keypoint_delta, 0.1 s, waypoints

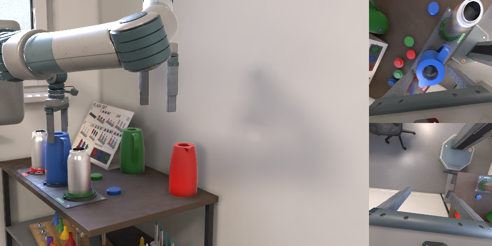R -71 180 1212, 0 100 0, -58 0 82, 128. L -519 421 1836, 0 100 0, -18 0 -98, 110. Base. Camera 626, 0 19 98, 100 -2 0

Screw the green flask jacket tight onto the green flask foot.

R500500499500501501500500501 L502480501500501501500500501 B500500500
